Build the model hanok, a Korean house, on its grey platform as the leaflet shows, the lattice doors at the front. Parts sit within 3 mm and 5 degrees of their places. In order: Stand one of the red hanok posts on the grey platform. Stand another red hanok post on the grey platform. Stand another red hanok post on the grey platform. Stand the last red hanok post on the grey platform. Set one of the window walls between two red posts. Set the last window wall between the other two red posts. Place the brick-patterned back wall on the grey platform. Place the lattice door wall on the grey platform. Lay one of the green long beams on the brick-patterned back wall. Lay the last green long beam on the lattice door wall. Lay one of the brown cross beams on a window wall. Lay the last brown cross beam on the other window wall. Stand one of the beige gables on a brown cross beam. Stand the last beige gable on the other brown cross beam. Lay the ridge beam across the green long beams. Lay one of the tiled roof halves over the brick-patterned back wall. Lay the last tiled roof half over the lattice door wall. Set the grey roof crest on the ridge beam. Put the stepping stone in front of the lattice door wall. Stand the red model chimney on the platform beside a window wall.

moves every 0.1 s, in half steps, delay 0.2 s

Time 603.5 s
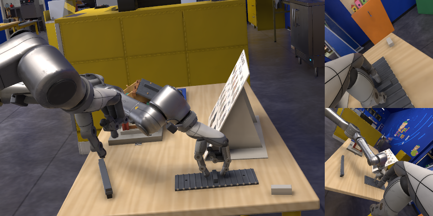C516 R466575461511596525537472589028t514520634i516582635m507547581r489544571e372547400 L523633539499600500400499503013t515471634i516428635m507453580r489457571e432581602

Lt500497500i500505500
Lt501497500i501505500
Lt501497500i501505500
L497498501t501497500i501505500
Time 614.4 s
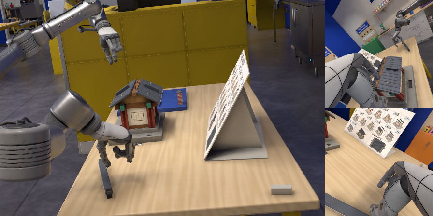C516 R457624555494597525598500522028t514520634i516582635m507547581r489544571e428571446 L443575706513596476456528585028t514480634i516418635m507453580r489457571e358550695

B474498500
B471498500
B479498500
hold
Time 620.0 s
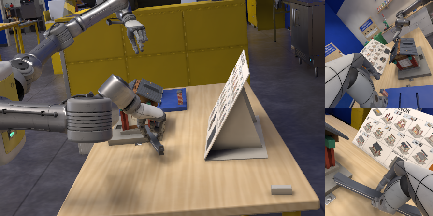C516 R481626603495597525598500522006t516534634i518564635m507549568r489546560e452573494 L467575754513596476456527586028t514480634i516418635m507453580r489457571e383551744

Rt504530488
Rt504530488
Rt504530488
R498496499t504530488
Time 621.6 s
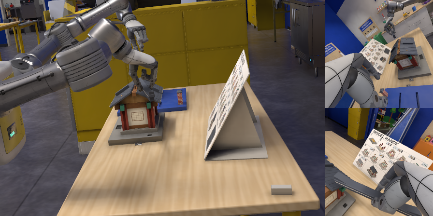C516 R478583614496597525599500517006t516534634i518564635m507549568r489546560e452543504 L467575754513596476456527586028t514480634i516418635m507453580r489457571e383551744

R473488608501516498500t504530488e507472625
R471490607501516498500t504530488
R471494607501514498500t504530488
R471498607501514498500t504530488
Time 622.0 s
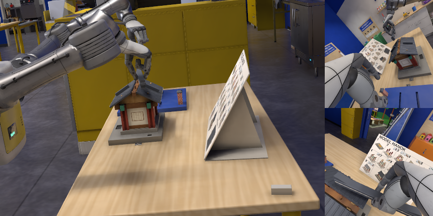C516 R474580637498597525600500506006t516534634i518564635m507549568r489546560e455536529 L467575755513596476456527586028t514480634i516418635m507453580r489457571e383551744

R473504603501514498500t504530488
R476514593501514498500t504530488e474502610
R485526560t504530488
R491530525501504498500t504530488
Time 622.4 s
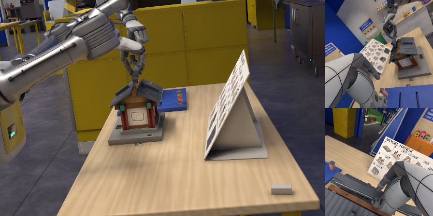C516 R468580660501597524600501495006t516534634i518564635m507549568r489546560e452534556 L467575755513596476456527586028t514480634i516418635m507453580r489457571e383551744

R498520504t504530488
Rt504530488
Rt505530488
Rt505530488
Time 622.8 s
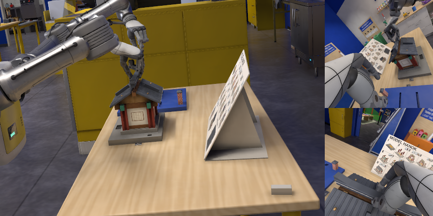C516 R467585666502597524600500492006t516534634i518564635m507549568r489546560e450536566 L467575754513596476456527586028t514480634i516418635m507453580r489457571e383551744

Rt505530488
R498502495503498499500t505530488
R498506495t505530488
R498512495t505530488
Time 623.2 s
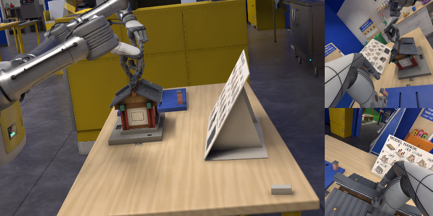C516 R467585666502597525600500492006t516534634i518564635m507549568r489546560e450536566 L467575755513596476456528586028t514480634i516418635m507453580r489457571e383551744

R497514496t505530488
R496514498
R498512499
hold
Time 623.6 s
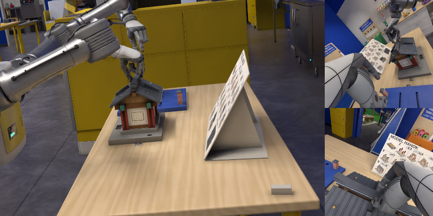C516 R467588666502597525600500493006t516534634i518564635m507549568r489546560e451538565 L467575755513596476456527586028t514480634i516418635m507453580r489457571e383551744

hold
hold
R499502497t504523492i504478491
Rt501508498i501492498
Rt500499500i499500500
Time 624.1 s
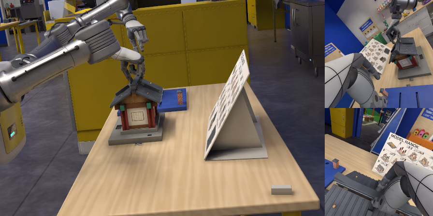C516 R467590666502597525600500493006t516534634i518564635m507549568r489546560e451539565 L467575755513596476456527586028t514480634i516418635m507453580r489457571e383551744

Ri496500500
R496500498t500499500i499500500
R496496498i499501500
Rt499498500i499502499
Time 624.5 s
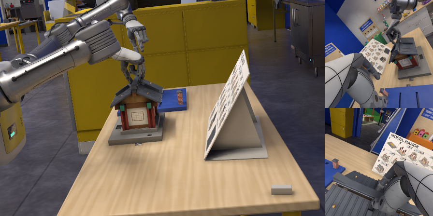C516 R467590666502597525600500493009t515532634i518566636m507549568r489546560e451539565 L467575755513596476456528586028t514480634i516418635m507453580r489457571e383551744

R499494497t499494500i499508499m500499503r500499503
R499494497t499491500i499511499m500500505r500499506
R499490497t498490500i499512500m500499508r500499506
R496474498t499490500i500511500m500499508r500499506
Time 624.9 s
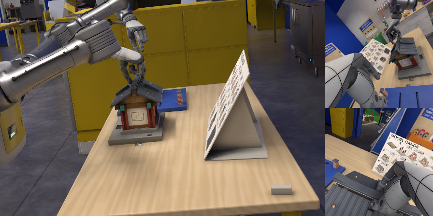C516 R467589666502597525600500493015t515528634i517571635m507548569r489546562e451539565 L467575755513596476456527586028t514480634i516418635m507453580r489457571e383551744

R499458493t498490500i500510500r500499505
R518454466496502500500t498490500i500511500m499500504r500499504e498474478
R538460436490502502500t498489500i500511500e502472458
R551472416486502502500r500499501
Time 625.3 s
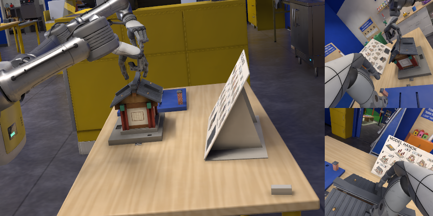C516 R468584665502597525600500493034t513516634i516585635m507547578r489544569e451537564 L467575755513596476456528586028t514480634i516418635m507453580r489457571e383551744

R557482408483502502500t500496499m500500501
R558490406483502502500
R556496405483502502500
R556502405481502501500e505496446
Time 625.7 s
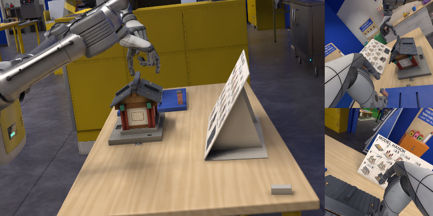C516 R479579647501599515600500491047t511507634i516594635m506547580r489543571e452532552 L467575754513596476456527586028t514480634i516418635m507453580r489457571e383551744

R558506406481502501500e504498450
R558508406483502502500e503502452
R558508406483504502500
R556508405481504501500
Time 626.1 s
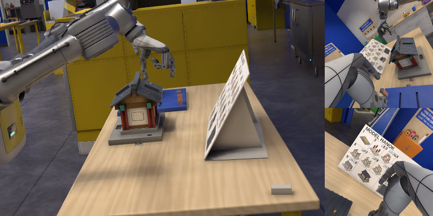C516 R492580626499600502600501490047t511507633i516594635m506547580r489543571e453531539 L467575755513596476456528586028t514480634i516418635m507453580r489457571e383551744

R556508405481502501500
R557508408484502501500
R558508406484502501500
R556510405482502500500e500506470
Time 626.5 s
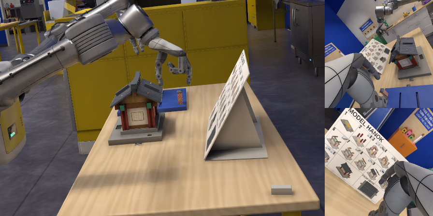C516 R504582606497599489599501488047t511507633i516594635m506547580r489543571e453533528 L467575755513596476456528586028t514480634i516418635m507453580r489457571e383551744

R556510405481502501500e497504471
R558508406482502500500e499506477
R558508406484502501500
R555510407484502501500
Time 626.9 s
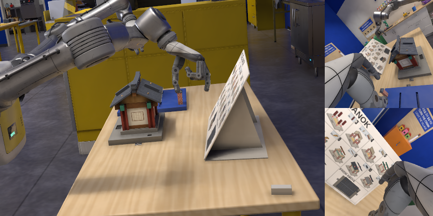C516 R517584585496597477599501487048t511507633i516594635m506547580r489543571e453534520 L467575755513596476456528586028t514480634i516418635m507453580r489457571e383551744

R555514407482504500500
R554528411482502500500
R552540414484502501500
R551552416485502499500e509532491
